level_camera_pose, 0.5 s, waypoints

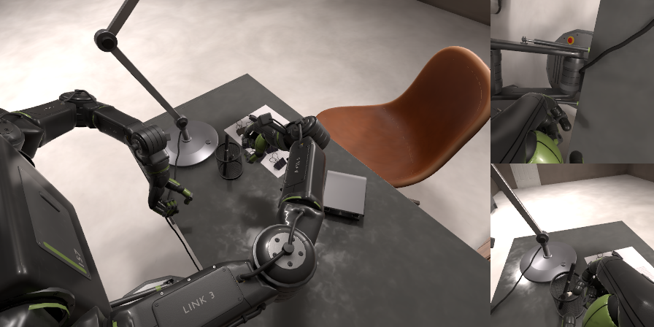R -45 595 515, -64 76 -10, -14 1 99, 13, tips 17 27 107, 17 67 108, 7 43 74, -10 40 66, -21 39 60. L -217 701 407, 65 70 -30, 76 -60 25, 16, tips 18 -25 106, 17 -69 108, 7 -43 74, -10 -40 66, -22 -39 59. Camera 774, -5 78 62, 100 7 0
R489649379436576490486501599013t500500500i500500500m500500500r500500500l500500500 L446675352565570470576440525016t500500500i500500500m500500500r500500500l500500500

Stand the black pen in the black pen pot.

R500642365435576489485501599013 L446675352565570470576440525017
